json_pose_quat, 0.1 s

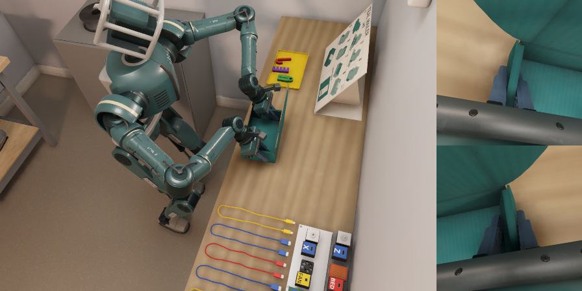R 526 -62 33, 58 8 -81, 9 -100 -4, 23. L 513 142 25, 54 4 -84, 7 -100 0, 9. Base. Camera 702 -816 1198, -26 52 -81, 94 33 -9
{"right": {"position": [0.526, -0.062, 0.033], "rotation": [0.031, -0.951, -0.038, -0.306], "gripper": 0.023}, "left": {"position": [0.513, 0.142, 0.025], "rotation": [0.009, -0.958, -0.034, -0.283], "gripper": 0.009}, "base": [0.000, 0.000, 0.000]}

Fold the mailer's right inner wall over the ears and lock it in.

{"right": {"position": [0.528, -0.068, 0.031], "rotation": [0.022, -0.951, -0.036, -0.306], "gripper": 0.014}, "left": {"position": [0.514, 0.145, 0.023], "rotation": [0.014, -0.957, -0.034, -0.287], "gripper": 0.000}, "base": [0.000, 0.000, 0.001]}
